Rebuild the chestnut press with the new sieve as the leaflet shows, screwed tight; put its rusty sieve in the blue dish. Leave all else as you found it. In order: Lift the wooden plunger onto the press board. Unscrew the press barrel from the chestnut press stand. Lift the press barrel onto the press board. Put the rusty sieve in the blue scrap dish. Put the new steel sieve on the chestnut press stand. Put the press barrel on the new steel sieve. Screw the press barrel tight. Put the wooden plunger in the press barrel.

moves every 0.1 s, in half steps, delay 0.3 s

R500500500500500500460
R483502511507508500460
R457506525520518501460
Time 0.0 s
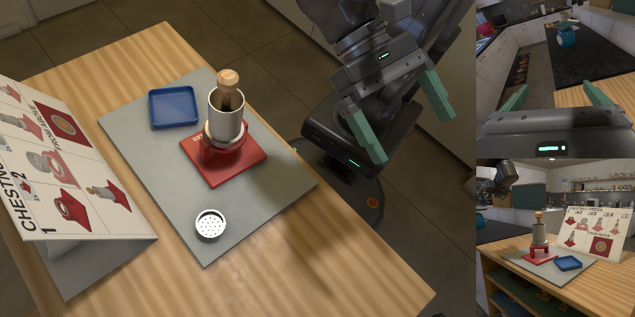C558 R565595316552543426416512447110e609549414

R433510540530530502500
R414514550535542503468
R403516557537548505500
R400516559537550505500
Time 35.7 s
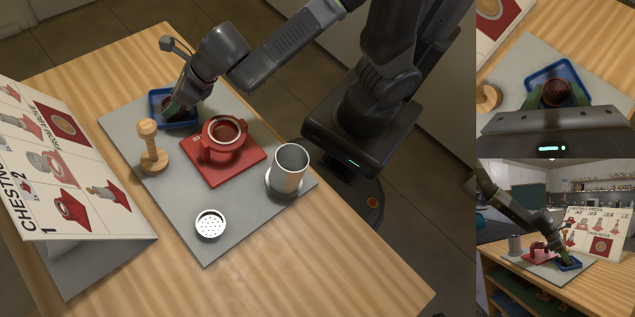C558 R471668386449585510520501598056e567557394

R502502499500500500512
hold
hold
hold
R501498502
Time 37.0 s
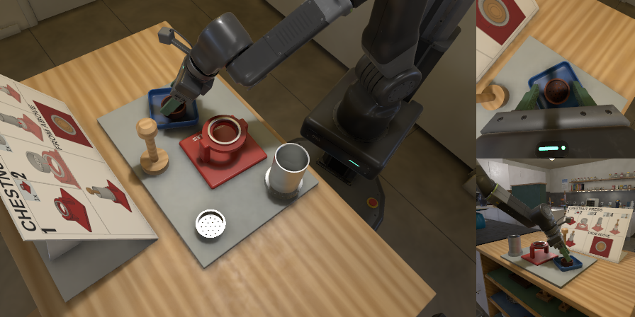C558 R472659383449585509518501598068e575554396

R536492396500476500500
R536492396500476500500
R537490398500478500500
R537490398498478501500
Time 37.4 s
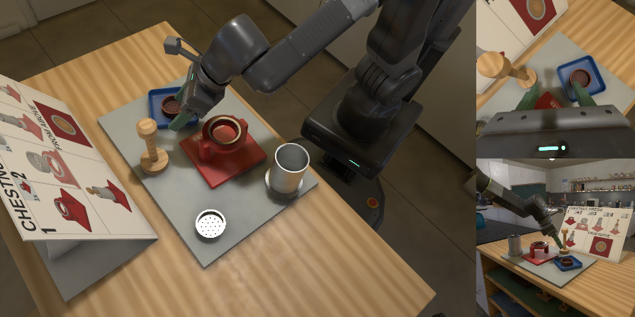C558 R479653363448586502503500600068e580553393

R536490396498476501500
R536492396498476501500
R537494398498478501500
R535506402498478501500
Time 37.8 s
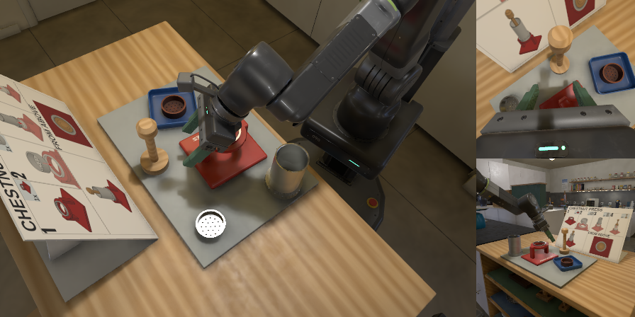C558 R486651341448585493486500599068e582554388

R531528411499478503500
R523544436499484503500
R513548465
R504536488
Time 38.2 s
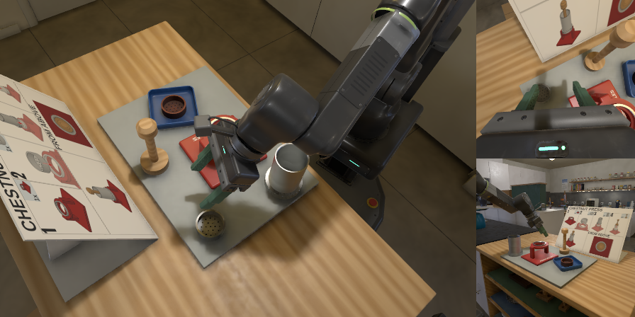C558 R494651319449585484470500595068e581556380

R502520499
R502508503
hold
hold
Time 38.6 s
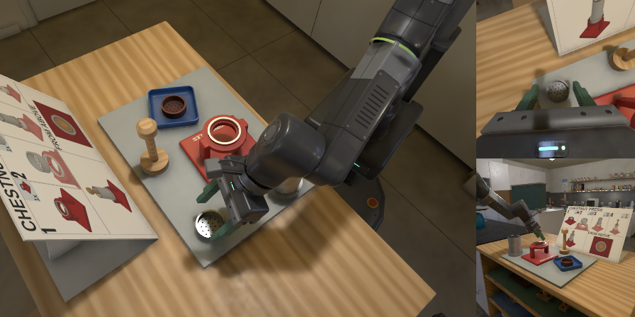C558 R496660311449584482465499594068e579558375

hold
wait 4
R500516504
R500532507
R500534507
